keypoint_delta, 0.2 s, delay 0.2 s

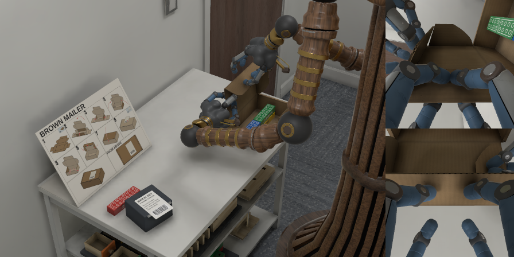R 192 1198 1950, -46 84 29, -88 -39 -27, 64, tips 0 -41 178, 41 0 179, 0 42 179, -43 0 179. L 137 1287 1886, 54 3 84, 69 56 -46, 8, tips 0 14 174, 14 2 172, -1 -14 174, -14 -1 173. Base. Camera 1445, -1 60 80, 100 1 0

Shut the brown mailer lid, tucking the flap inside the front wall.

R500501500506501500497498498t500498501i500500500m500499500r500500500 L501502499495498504506507497t498487491i479481483m508519488r522519483 B500500500
